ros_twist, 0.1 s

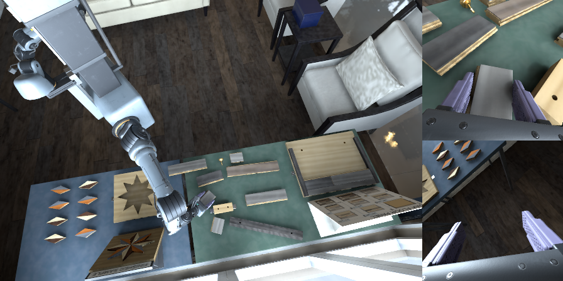R 293 -436 342, 35 45 -82, 56 -80 -20, 94. L -72 573 21, -78 -10 -61, -13 99 0, 63. Base. Camera 15 786 1331, -23 -34 -91, -77 64 -4

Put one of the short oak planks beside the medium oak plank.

right_twist: {linear: {x: 0.000, y: 0.000, z: 0.000}, angular: {x: 0.00, y: 0.00, z: 0.00}}
right_gripper: {position: 0.094}
left_twist: {linear: {x: 0.000, y: 0.000, z: 0.000}, angular: {x: 0.02, y: 0.03, z: 0.00}}
left_gripper: {position: 0.053}
cmd_vel: {linear: {x: 0.000, y: 0.000}, angular: {z: 0.00}}
